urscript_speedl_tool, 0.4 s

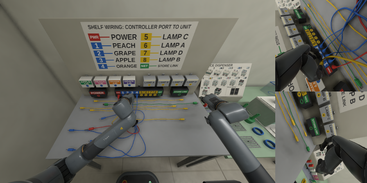R 453 475 361, 52 81 28, -24 -17 95, 16, tips 17 24 107, 26 68 109, 6 44 75, -13 41 67. L -98 481 417, -58 49 65, -81 -25 -53, 0, tips 15 -34 107, 25 -56 110, 6 -45 63, -14 -42 57. Base. Camera 616, 0 70 71, 100 0 0

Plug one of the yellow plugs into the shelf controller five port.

speedl(in_tool([0.000, 0.000, 0.000, 0.00, 0.00, 0.00]), a=5) # right
rq_move(213) # right
set_thumb([0.000, 0.000, 0.000]) # right
set_index([0.000, 0.000, 0.000]) # right
set_middle([0.000, 0.000, 0.000]) # right
set_ring([0.000, 0.000, 0.000]) # right
speedl(in_tool([0.083, -0.235, -0.022, 0.38, -0.08, 0.54]), a=5) # left
rq_move(255) # left
set_thumb([0.000, 0.000, 0.000]) # left
set_index([0.000, 0.000, 0.000]) # left
set_middle([0.000, 0.000, 0.000]) # left
set_ring([0.000, 0.000, 0.000]) # left
set_base([0.000, 0.000, 0.000])
